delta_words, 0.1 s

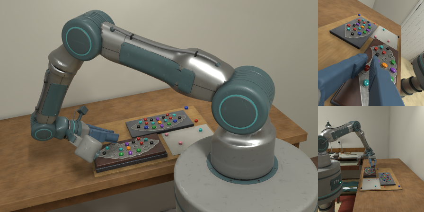R -208 686 1084, 79 49 37, 48 -12 -87, 10. Base. Camera 755, -4 47 88, 100 8 0

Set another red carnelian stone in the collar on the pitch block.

R down 2 tipaway 0 close 4 B500500500
